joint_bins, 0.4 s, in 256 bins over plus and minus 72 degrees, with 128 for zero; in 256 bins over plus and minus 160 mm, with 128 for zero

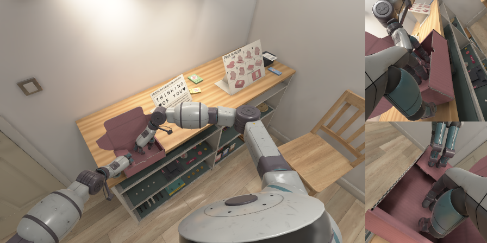R joints 106 38 -86 87 105 -55 -52, 778 -45 873, 11 3 -99, -1 100 2, 25, tips 21 36 152, 29 80 154, 6 83 155. L joints 126 56 -114 113 84 -18 -21, 721 114 912, 38 -12 -92, -24 94 -23, 56, tips 21 -22 153, 30 -99 154, 6 -98 154. Torso joints 415. Base. Camera 137 139 1839, 54 -38 -75, -59 -81 -1

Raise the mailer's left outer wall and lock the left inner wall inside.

128 128 128 128 128 128 128 63 128 128 128 128 128 128 128 128 128 112 126 149 115 176 108 69 102 128 124 128 128 131 128 128 128 128 129 128 128 128
